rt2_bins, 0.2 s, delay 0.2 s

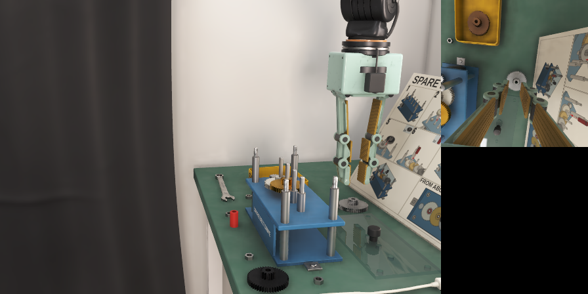R 702 -780 81, -2 3 -100, -2 -100 -3, 29. Base. Camera -143 -348 370, 95 -17 -25, -18 -98 0

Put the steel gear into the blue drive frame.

0 128 128 128 128 128 128 212 128 128 128
